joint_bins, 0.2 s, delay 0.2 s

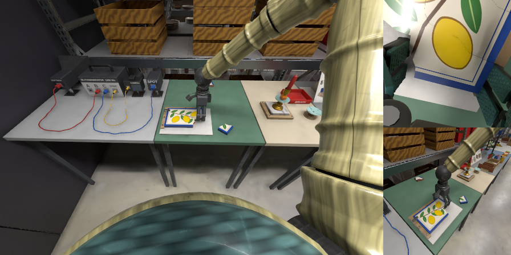R joints 133 18 25 107 -48 -42 -36, 724 -150 26, 2 1 -100, 99 -17 1, 93. Torso joints 529. Camera 128 -11 576, 66 -9 -74, -14 -99 0

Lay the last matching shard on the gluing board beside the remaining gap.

128 128 128 128 128 128 128 247 128
